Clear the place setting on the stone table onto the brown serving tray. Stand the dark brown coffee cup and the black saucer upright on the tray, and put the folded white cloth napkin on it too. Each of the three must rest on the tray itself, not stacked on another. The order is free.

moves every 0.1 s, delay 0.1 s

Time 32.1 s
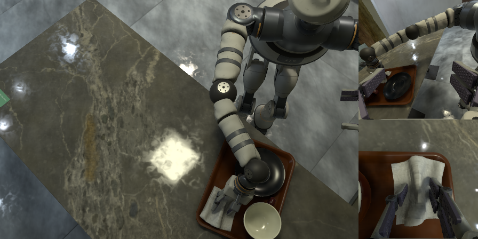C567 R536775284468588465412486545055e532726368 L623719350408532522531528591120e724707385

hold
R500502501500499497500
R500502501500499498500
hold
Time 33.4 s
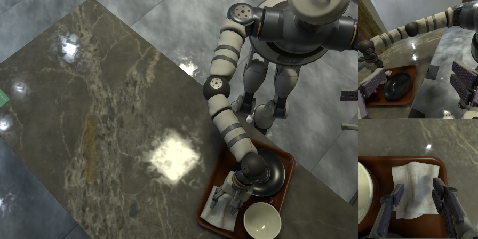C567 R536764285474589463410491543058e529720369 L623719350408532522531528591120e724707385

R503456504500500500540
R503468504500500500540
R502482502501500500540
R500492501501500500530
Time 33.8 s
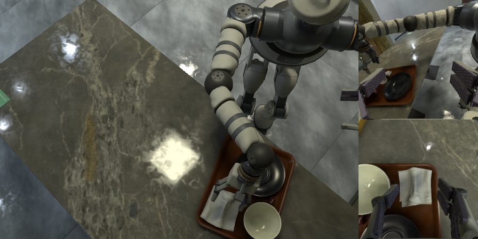C567 R537749287474589463410492543090e530713370 L623719350408532522531528591120e724707385

hold
R500500500
hold
hold
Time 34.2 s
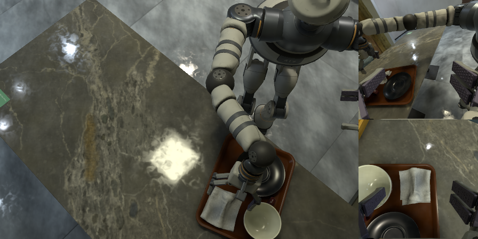C567 R537747287474589464410491543120e530712370 L623719350408532522531528591120e724707385

hold
hold
hold
hold
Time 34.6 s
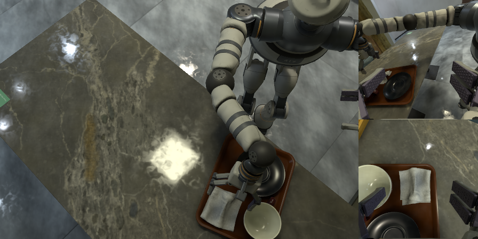C567 R537747287474589464410491543120e530712370 L623719350408532522531528591120e724707385

hold
hold
hold
hold
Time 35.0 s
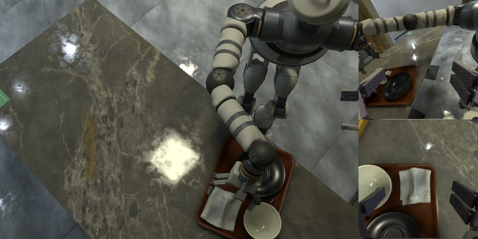C567 R537747287474589464410491543120e530712370 L623719350408532522531528591120e724707385

done
